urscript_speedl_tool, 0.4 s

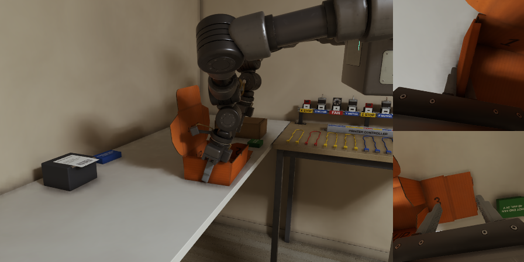R 158 300 1233, -23 97 8, 36 1 93, 73. L 31 371 923, -30 95 12, 37 0 93, 9. Base. Camera 1191, 0 23 97, 100 0 0

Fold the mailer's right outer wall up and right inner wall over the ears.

speedl(in_tool([-0.017, 0.210, 0.086, 0.00, -0.41, 0.00]), a=5) # right
rq_move(64) # right
speedl(in_tool([0.000, 0.000, 0.000, 0.00, 0.00, 0.00]), a=5) # left
rq_move(255) # left
set_base([0.000, 0.000, 0.000])
